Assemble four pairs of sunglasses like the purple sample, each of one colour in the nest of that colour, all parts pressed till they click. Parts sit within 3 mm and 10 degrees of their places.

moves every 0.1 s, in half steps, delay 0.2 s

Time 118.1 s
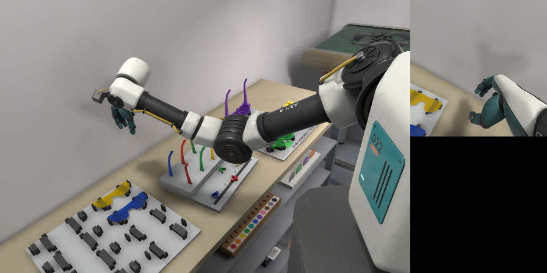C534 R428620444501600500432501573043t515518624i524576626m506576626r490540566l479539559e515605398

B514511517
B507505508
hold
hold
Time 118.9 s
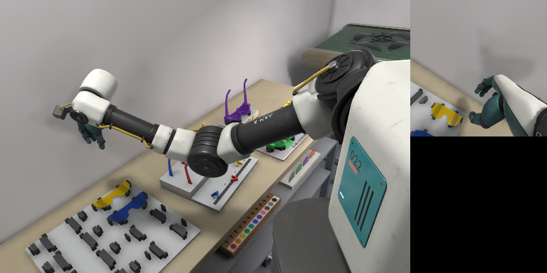C534 R412620429500600500427500568043t515518624i524576626m506576626r490540566l479539559e498605387

hold
hold
hold
R501520487
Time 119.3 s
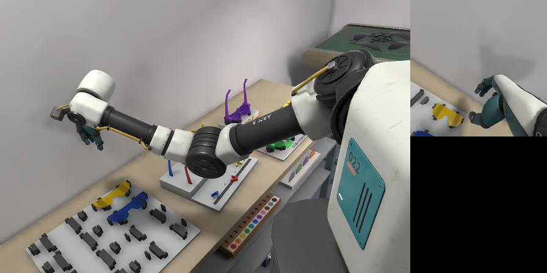C534 R411620428500600500427500568043t515518624i524576626m506576626r490540566l479539559e498605386

R499546478500498500500
R500574481
R501596491
R502610497
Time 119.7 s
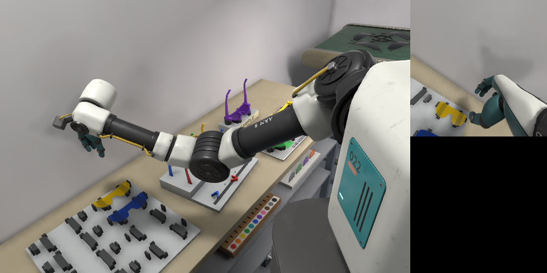C534 R411627426500600500426501568043t515518624i524576626m506576626r490540566l479539559e499608385

R503610499
R504606498
R503598495
R502578497
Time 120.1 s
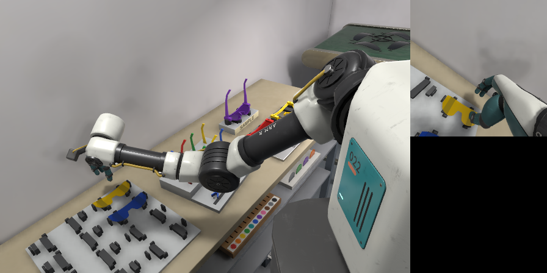C534 R411652426501600500426501568043t515518624i524576626m506576626r490540566l479539559e504614383

R504556498
R503538499
R504526498
R502512497
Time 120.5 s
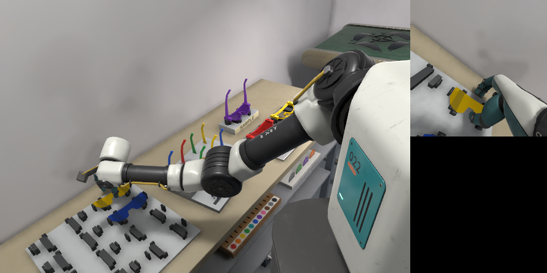C534 R411668425501600499426501567043t515518624i524576626m506576626r490540566l479539559e504616381

hold
hold
hold
hold
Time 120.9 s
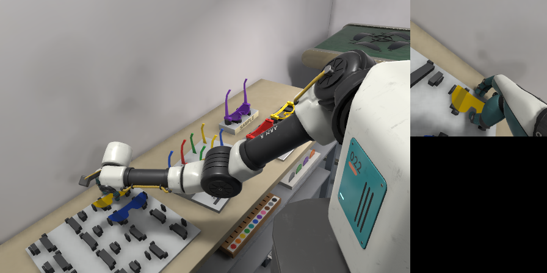C534 R411670425500600500426500568043t514517624i523575625m506576625r490540566l479539559e504616380

Rt501504500i500495500m500495500
hold
Rt500504500i500495500m500495500
Rt500504500i500494500m500495500
Rt500504500i500494500m500495500
Rt500504500i500493499m500495500
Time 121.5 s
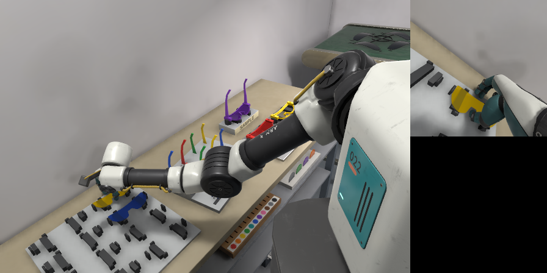C534 R411670426500600500426500568036t515521624i523574626m506571625r490540566l479539559e504616380

Rt500504500i500492499m500495500
Rt500504500i500492499m500495500
Rt500504500i500495500m500495500
Rt500505500i500496500m500495500
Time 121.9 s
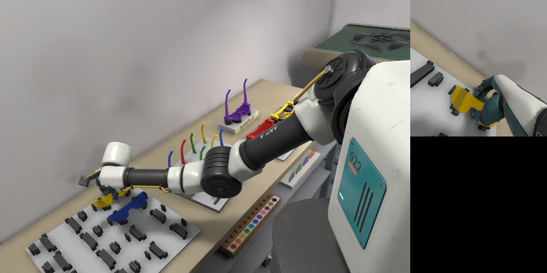C534 R411670425500600500426500568025t515525624i524566625m506564625r490540566l479539559e504616380

Rt500501500i500496500m500499500
Ri500495500
Rt500504499i500499500m500498499
Rt501509498i499498499m500496498r500500499l500500499
Rt501511498m500495498r500500497l501500497
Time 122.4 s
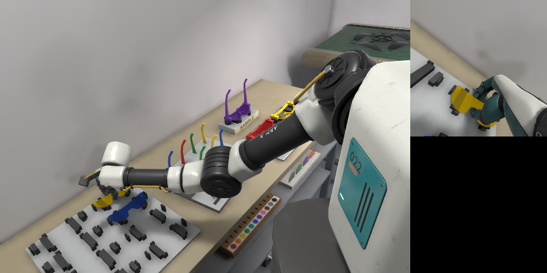C534 R411670425500600500426500567021t515526625i524561626m506562626r490540566l479539559e504615380

Rt501510498i499497499
R503490499r500500497
R503470499r500500497l500500498
R501436498
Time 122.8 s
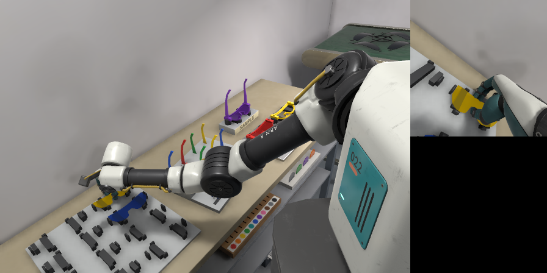C534 R411670425500600500426501567019t515528625i523562625m506562625r490540563l479539557e504615380

R502406497i500496499r500500497l500501498
R504386498
R503374499
R508368507500496500500r500501499l500501498
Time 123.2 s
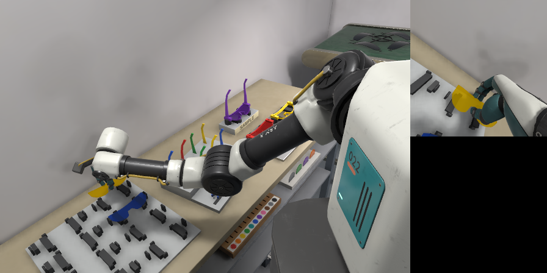C534 R411656425500600500426500568019t515528625i524562625m506562625r490540560l479540554e505616381

R519370516500488500500
R540388535498478499500
R563410558498466499500r500501499
R579440575500456500500
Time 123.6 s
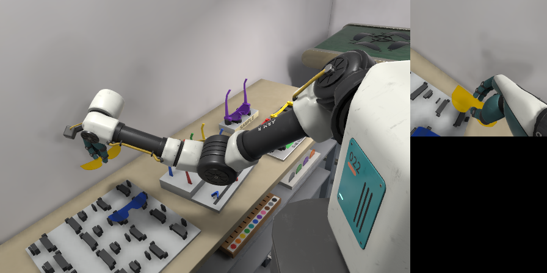C534 R414629428500600500422500563019t515528625i524562625m506562625r490541559l478541553e503612386

R586468582500450500500
R579484570498452499500
R563490551498464499500
R538494530499478502500
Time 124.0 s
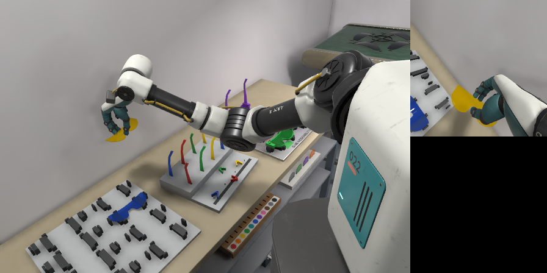C534 R430620444500600501406500535019t515528625i524562625m506562625r490541558l478541552e519607411

R515496509
hold
R501498498498500499500
hold
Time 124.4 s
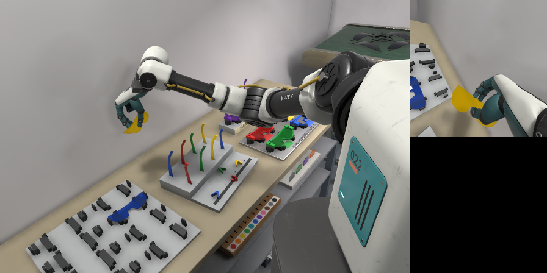C534 R437619449500600500402500522019t515528625i524562625m506562625r490541558l478541552e532600424

R502496501
hold
B499499499
B497496495
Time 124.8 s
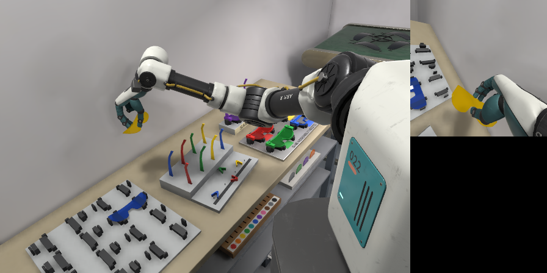C534 R437619450500600499402500522019t515528625i524562625m506562625r490541558l478541552e532599424

B494492490
B491488484
B487484479
B484480474
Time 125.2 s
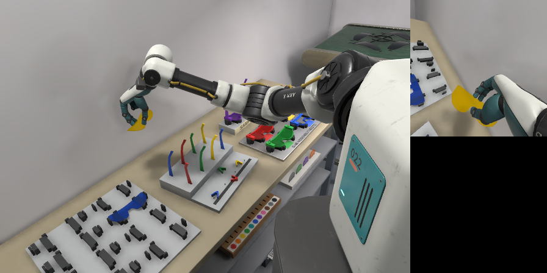C534 R441619454500600499403500524019t515528625i524562625m506562625r490541558l478541552e536599427

B481477470
B479475466
B477473464
B476471461
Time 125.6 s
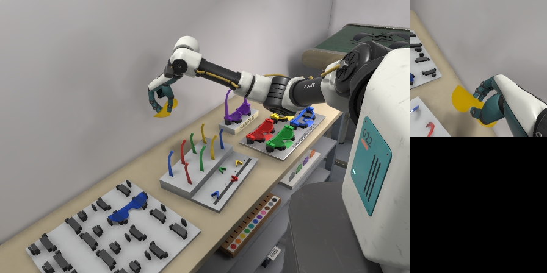C534 R462619474500600499405500532019t515528625i524562625m506562625r490541558l478541552e552599437

B474469459
B473468457
B473467457
B474468457
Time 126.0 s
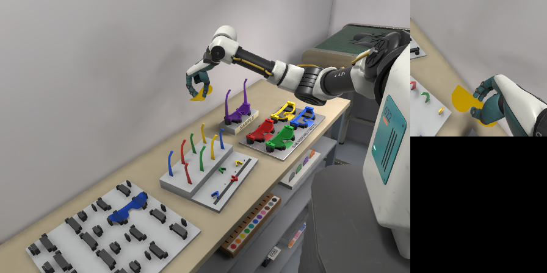C534 R493619497500600499410500543019t515528625i524562625m506562625r490541558l478541552e578599449

B474468458
B474470459
B476472462
B479474465
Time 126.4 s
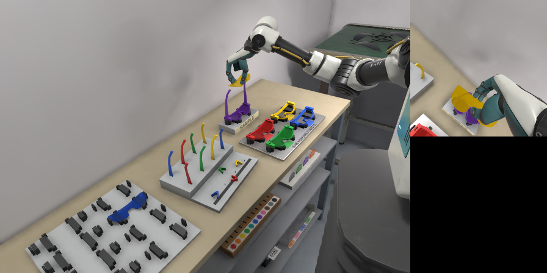C534 R531619518500600499416500555019t515528625i524562625m506562625r490541558l478541552e608599459

B480476468
R498498499501500498500 B483479473
B486483478
B489487482
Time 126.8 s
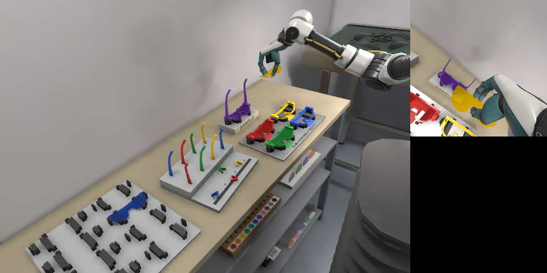C534 R562619530500600499422500563019t515528625i524562625m506562625r490541558l478541552e634599464

B492490487
R496496495 B496494493
hold
hold
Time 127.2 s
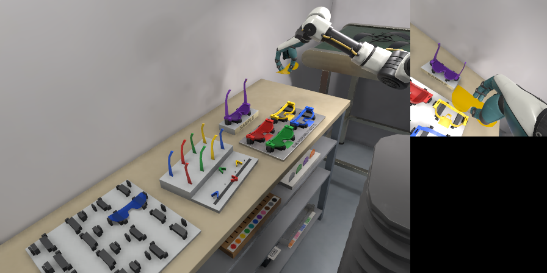C534 R578619535500600500426500567019t515528625i524562625m506562625r490541558l478541552e647600466

hold
hold
hold
Ri499496498m500496499r500501499
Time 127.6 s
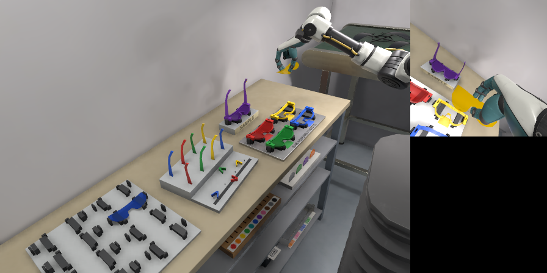C534 R577619535500600500426501567019t515528625i524562625m506562625r490541558l478541552e648600466

hold
hold
hold
R499520497
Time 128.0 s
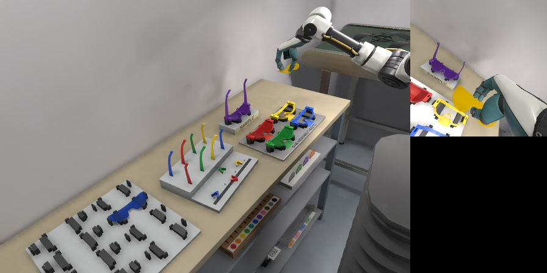C534 R578619536500600499426500567019t515528625i524562625m507562626r490542557l478541552e648600466

R498546496
R499574495499500502500
R499588495
R497594493501500503500
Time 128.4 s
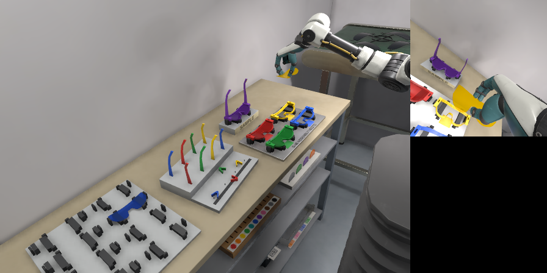C534 R577626535500600499426500567019t515528625i524562625m507562626r490542557l478541552e648602465

R496588495
R499572495
R499548495
R499522497
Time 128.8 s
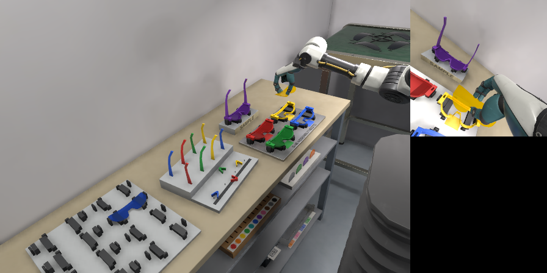C534 R577647535499600499426500567019t515528625i524562625m507562626r490542557l478541552e648609459

R499504497
hold
hold
hold
hold
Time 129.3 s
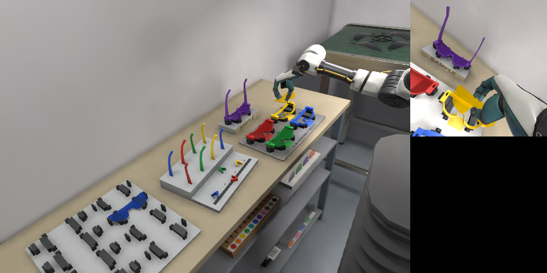C534 R576651535499600499426499567019t515528625i524562625m507562626r490542557l478541552e646612457

hold
R499514497503502495500
R498534496509502489500
R499548495
R499546497
R501538498
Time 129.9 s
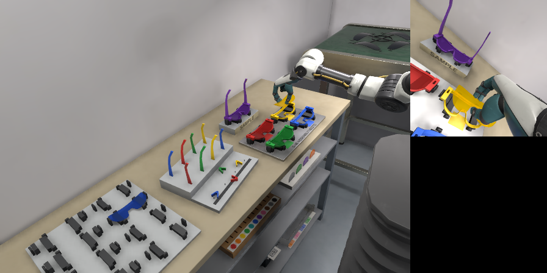C534 R576657534503600503426500568019t515528625i524562625m507562626r490542557l478541552e644614455

R499524497
R500510496
R500500496
hold
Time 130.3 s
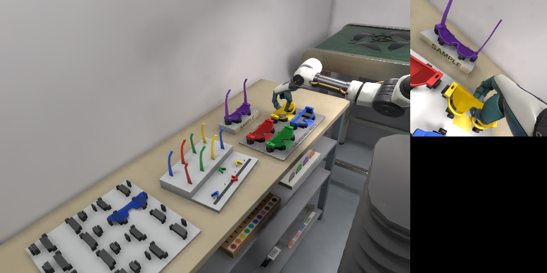C534 R576665535503600503426501568019t515528625i524562625m507562626r490542557l478541552e641617453

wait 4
R501494498
hold
hold
hold
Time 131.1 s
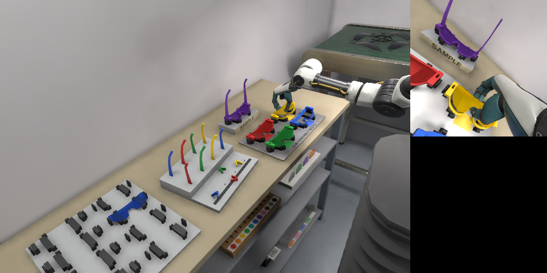C534 R576665535503600503426500568019t515528625i524562625m507562626r490542557l478541552e641617453

R501496498501500498500
hold
hold
Rt500508498i500497500m499495498
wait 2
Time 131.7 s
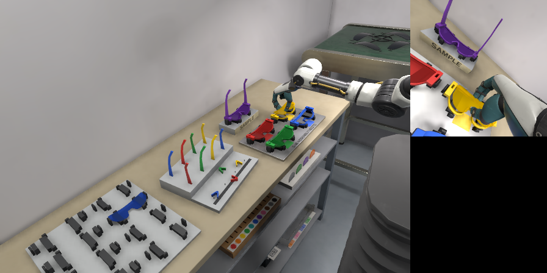C534 R577665535504600503426501568019t515528625i524562625m507562626r490542557l478541552e641617453

hold
Rt500504499i500498499m500498499
Rt500501500i500500499m501500500
Rt500498500i500503500m500502500
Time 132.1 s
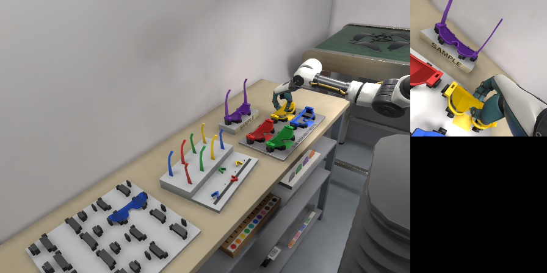C534 R577665535504600503426501568019t515528624i524562626m506562626r490542557l478541552e641617453

Rt500496500i500505500m500504500
Rt500490499i500512500m499513499r500500502l500500502
Ri500511500m500513499
Rt500495500m500509500r500498506l501498505
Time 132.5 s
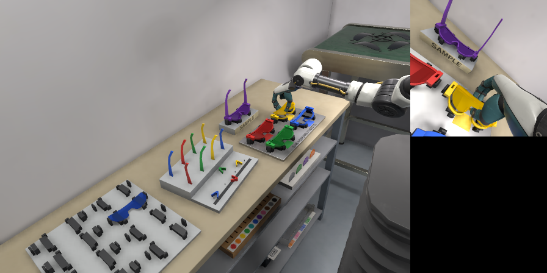C534 R577665535504600503426501568024t515525625i524565625m506564626r490542557l478541552e641617453

hold
Rr500500504l500500503
Rr500500502l500500502
R502496497r500500502l500500502
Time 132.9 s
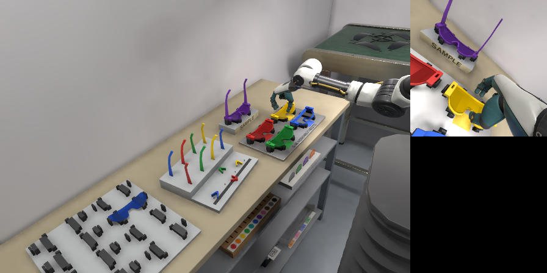C534 R577665535504600503426501568043t515517624i524575625m506576626r490540562l479539557e641617453

R508494491
R514494485498500503500r500500502
R518496481495500504500
R522498478495500504500
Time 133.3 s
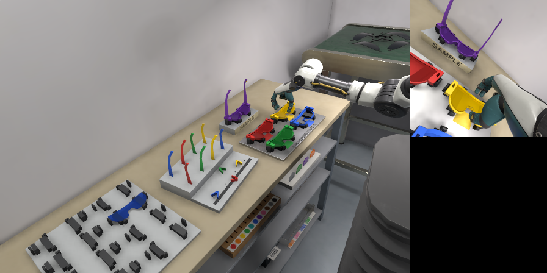C534 R578664534504600503426501568043t515518624i524575625m506576626r490540565l479539559e642617453

R522498478497500505500
R517496482498500503500
hold
hold
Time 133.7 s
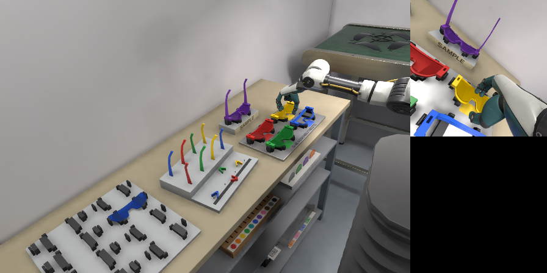C534 R582665530500600500426500568043t515518624i524575625m506576626r490541566l479539559e651616452

hold
hold
hold
R477492488
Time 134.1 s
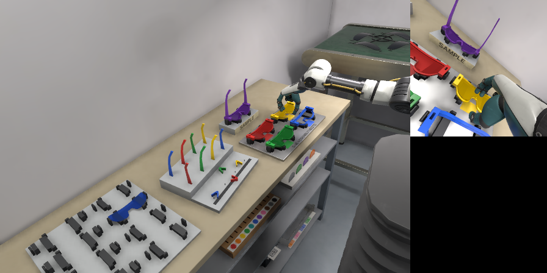C534 R582665529500600500426500568043t515518624i524575625m506576626r490541566l479539559e653616452

R452486479
R443486478
R453490481500500500500
R476500486
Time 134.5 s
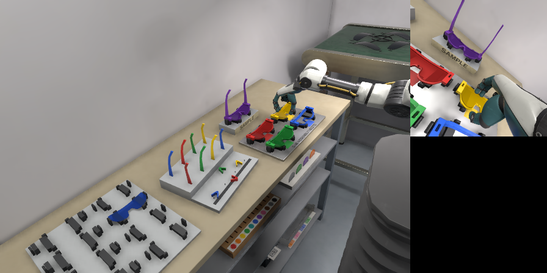C534 R576663527500600500426500568043t515518624i524575625m506576626r490541566l479539559e649618451

R496508491
R509508489
R513500487
R514496485
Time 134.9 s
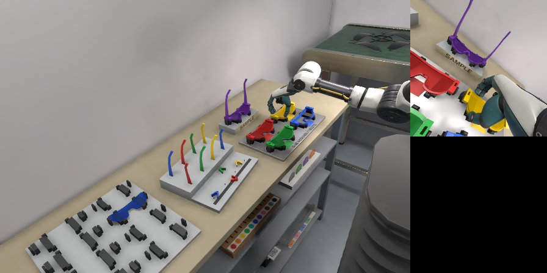C534 R571664524500600500426500568043t515518624i524575625m506576626r490541566l479539559e643620449

R514496485i499499500
R514490492
R518484501i499492500
R528488516i499490499
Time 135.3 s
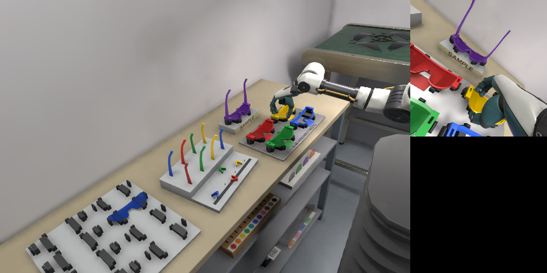C534 R574664522500600500426500568047t515518624i524583626m506576626r490541566l479539559e648621448

R536498529i499489499
R531504530i500499500
R523508523i500502500
R512504512
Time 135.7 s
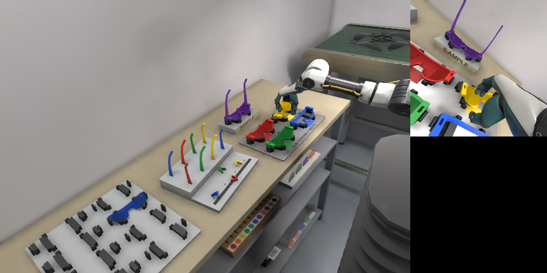C534 R580663527500600500426500568042t515518624i523573625m506576626r490541566l479539559e652617451

Ri500502500
hold
R500498496
Rm501499499
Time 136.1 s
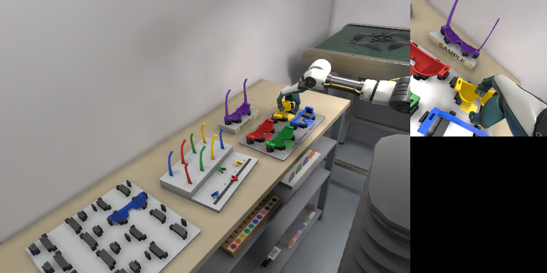C534 R582664529500600500426500568043t515518624i523575625m506576626r490541566l479539559e653616453

hold
hold
hold
R497484501500498500500t500495500i500505500m499505500
R492472505498492499500m499506501
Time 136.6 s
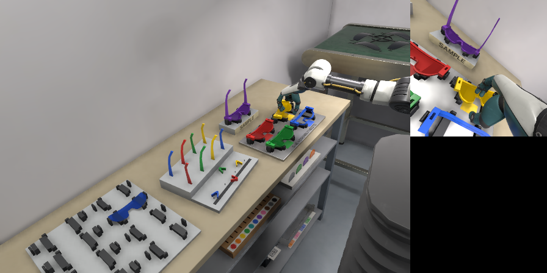C534 R582665529500600500426500568043t515518624i523576625m507575625r490541566l479539559e653616452

R482474519498478496500
R470484531499466495500m500502500
R469498528499466495500
R476508521499474495500
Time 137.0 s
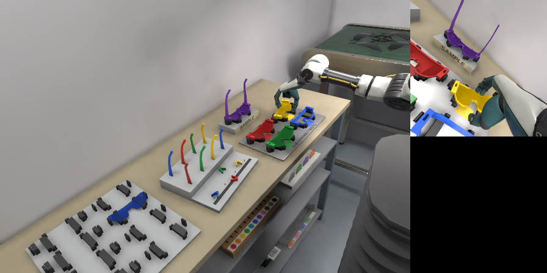C534 R580661532502600499419502559052t515513624i524580625m506581626r490541566l479539559e649614455

R488518509499486497500
R496524500
R502526497
R502522497
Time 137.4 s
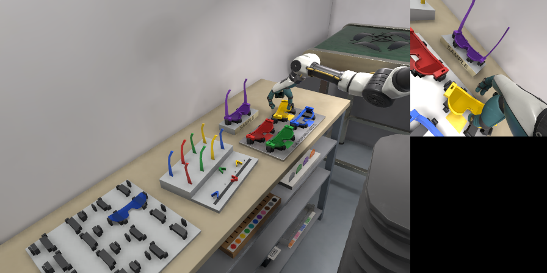C534 R575664537505600498411506545053t515513624i524581625m506581625r490541566l479539559e635611459

R502514497
hold
hold
hold
